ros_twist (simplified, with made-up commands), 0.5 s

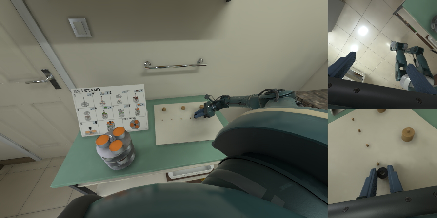R 432 -560 44, 53 48 -70, 68 -74 0, 23. L 278 401 502, 0 0 -100, 0 -100 0, 110. Base. Head -34 41. Camera 99 -48 595, 62 -42 -66, -56 -83 0

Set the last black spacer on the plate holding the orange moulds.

right_twist: {linear: {x: 0.006, y: 0.113, z: 0.122}, angular: {x: -0.01, y: 0.00, z: 0.19}}
right_gripper: {position: 0.000}
left_twist: {linear: {x: 0.000, y: 0.000, z: 0.000}, angular: {x: 0.00, y: 0.00, z: 0.00}}
left_gripper: {position: 0.110}
cmd_vel: {linear: {x: 0.000, y: 0.000}, angular: {z: 0.000}}
head: {pan: 0.00, tilt: 0.00}
